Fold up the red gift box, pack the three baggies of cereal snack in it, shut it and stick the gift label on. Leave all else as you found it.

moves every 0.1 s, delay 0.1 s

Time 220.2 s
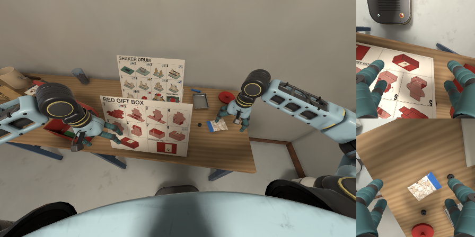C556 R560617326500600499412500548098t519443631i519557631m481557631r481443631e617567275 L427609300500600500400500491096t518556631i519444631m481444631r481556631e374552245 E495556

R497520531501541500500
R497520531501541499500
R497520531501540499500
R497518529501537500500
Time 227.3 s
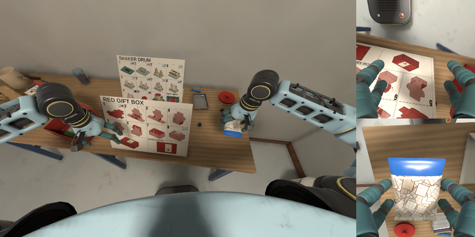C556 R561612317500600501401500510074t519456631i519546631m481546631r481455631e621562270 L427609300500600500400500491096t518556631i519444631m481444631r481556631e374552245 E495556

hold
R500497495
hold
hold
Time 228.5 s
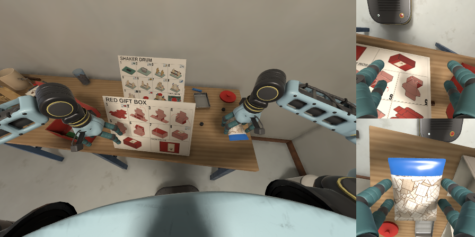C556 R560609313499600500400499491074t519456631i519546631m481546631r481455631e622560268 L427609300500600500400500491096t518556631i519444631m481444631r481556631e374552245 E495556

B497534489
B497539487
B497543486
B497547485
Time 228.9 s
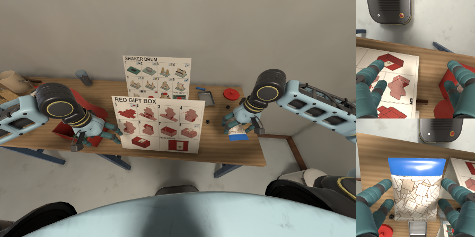C556 R560609313499600500400499491074t519456631i519546631m481546631r481455631e623560269 L427609300500600500400500491096t518556631i519444631m481444631r481556631e375552245 E495556

B496551483
B496555482
B496558481
B495561480
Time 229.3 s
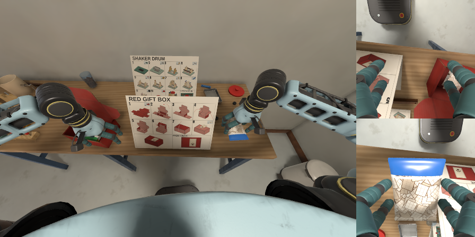C556 R560609313499600500400499491074t519456631i519546631m481546631r481455631e624560269 L427609300500600500400500491096t518556631i519444631m481444631r481556631e376552245 E495556

B495563479
B495565478
B496567478
B496569478
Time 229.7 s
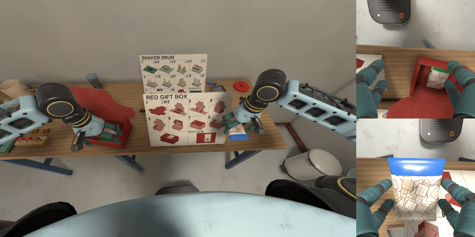C556 R561609313500600500400500491074t519456631i519546631m481546631r481455631e625560270 L427609300500600500400500491096t518556631i519444631m481444631r481556631e377552245 E495556

B495569477
B495569477
B495569477
B495568477
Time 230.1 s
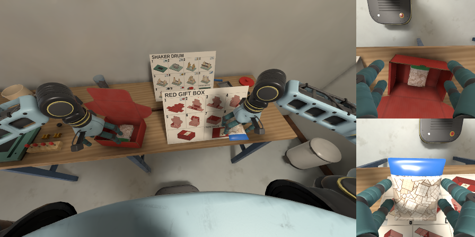C556 R561609313500600500400500491074t519456631i519546631m481546631r481455631e625560270 L427609300500600500400500491096t518556631i519444631m481444631r481556631e377552245 E495556

B495567478
B496566479
B496564479
B496562479
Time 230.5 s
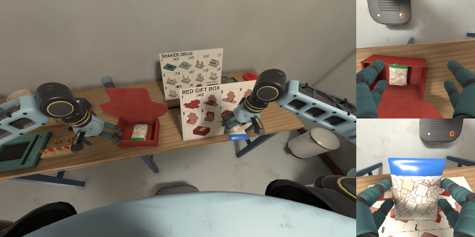C556 R561609313500600500400500491074t519456631i519546631m481546631r481455631e625560270 L427609300500600500400500491096t518556631i519444631m481444631r481556631e377552245 E495556

B496559480
B496556482
B496552483
B496549484
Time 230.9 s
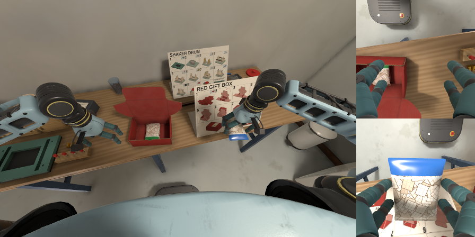C556 R561608313500600500400500491074t519456631i519546631m481546631r481455631e625560269 L427609300500600500400500491096t518556631i519444631m481444631r481556631e377552245 E495556

B496545485
B497540486
B497535488
B497531490
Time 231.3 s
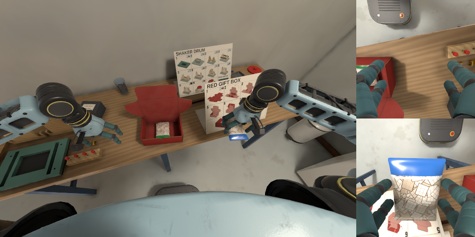C556 R561608313500600500400500491074t519456631i519546631m481546631r481455631e624560269 L427609300500600500400500491096t518556631i519444631m481444631r481556631e376552245 E495556

B498526492
B499521493
B499515495
B499510497
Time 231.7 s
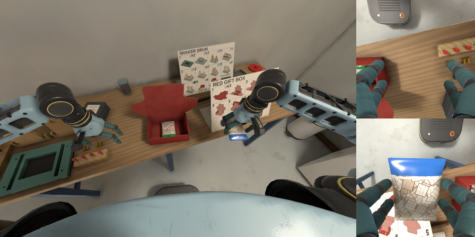C556 R561608313500600500400500491074t519456631i519546631m481546631r481455631e623560268 L427609300500600500400500491096t518556631i519444631m481444631r481556631e375552245 E495556

hold
hold
hold
hold
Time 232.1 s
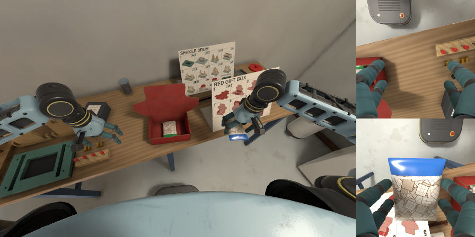C556 R561609313500600500400500491074t519456631i519546631m481546631r481455631e622560268 L427609300500600500400500491096t518556631i519444631m481444631r481556631e374552245 E495556

hold
R499499499
hold
hold
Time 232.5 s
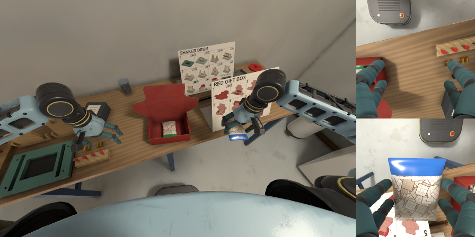C556 R561609313500600500400500491074t519456631i519546631m481546631r481455631e622560268 L427609300500600500400500491096t518556631i519444631m481444631r481556631e374552245 E495556

hold
R491502502 L505501507500504500500t500501500i500499500m500499500
R479505505 L510503516500509500500
R463510510500499500500 L518507530500515500500
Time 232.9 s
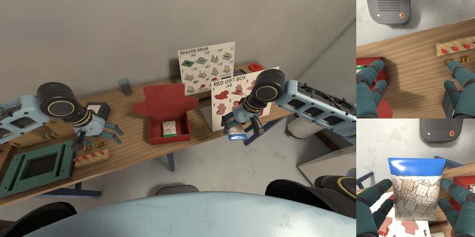C556 R559609314500600500400500491074t519456631i519546631m481546631r481455631e622561269 L428609301500600500400500493097t518557631i519444631m481443631r481556631e374553246 E495556

R450514515 L524509542500521500500
R440517518 L527510549502526499500
R434518518501499500500 L526508550504529497500
R432519518501498500500 L518502543508532493500
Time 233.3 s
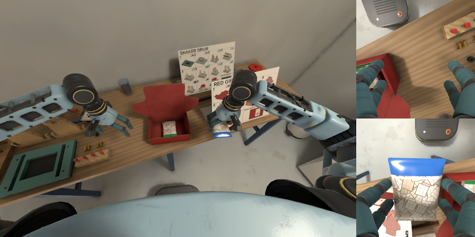C556 R544614318500600499400500490074t519456631i519546631m481546631r481455631e612571280 L435612314500600500401500516098t518557631i519443631m481443631r481556631e378556259 E495556

R431518517 L509496534511534489500
R430518517501498500500 L500491525514534485500
R430518518 L495488520516534483500
R430519518501498501500 L491487518517533481500
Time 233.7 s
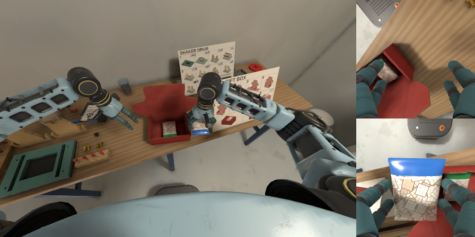C556 R522620324501600499401500488074t519456631i519546631m481546631r481455631e593579294 L438611325514599508414508550098t518557631i519443631m481443631r481556631e381557264 E495556

R431519519 L491486518517533481500
R433521519 L490486518517533481500
R437523519502499501500 L491486517517533481500
R448530516 L492486518517533481500e499502497
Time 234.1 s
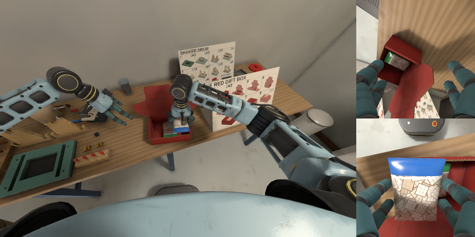C556 R501626331500600499401500487074t519456631i519546631m481546631r481455631e573582302 L436607331538591515441512580098t518557631i519443631m481443631r481556631e378557257 E495556

R462538513 L493488519517532482500e502503504
R477544508 L498494524516530483500
R489547505 L505501528514526485500r500501500
R496542503 L511508528510518489500
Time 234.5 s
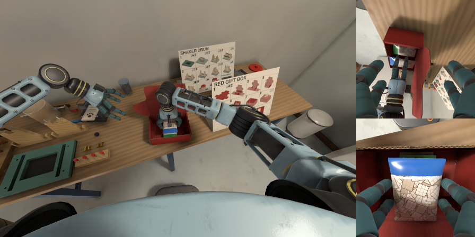C556 R489638335501600500401501487074t519456631i519546631m481546631r481455631e559584302 L435604338560579512473505596098t518557631i519443631m481443631r481556631e379558257 E495556

R500534501 L514512524506510494500
R501521500 L511510515
hold
hold
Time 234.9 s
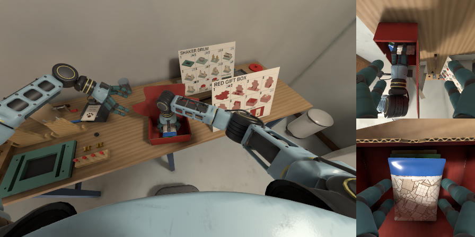C556 R487648335500600500401500486074t519456631i519546631m481546631r481455631e555587300 L438607345568573509486501599098t518557631i519443631m481443631r481557631e383563265 E495556

L502500499501500500500
hold
hold
L501499499
hold
